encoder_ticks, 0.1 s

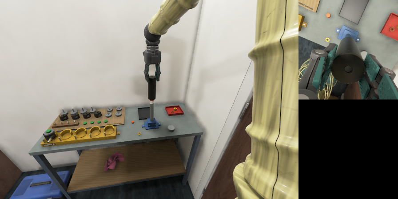R joints 161 10 -2 94 -9 -66 7, 730 -331 375, 0 0 -100, -15 -99 0, 48. Torso joints 506. Head -25 31. Camera 133 -38 618, 78 -36 -51, -42 -91 0
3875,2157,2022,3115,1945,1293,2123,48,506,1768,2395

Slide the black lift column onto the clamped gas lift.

3870,2155,2020,3123,1942,1304,2124,38,506,1768,2395
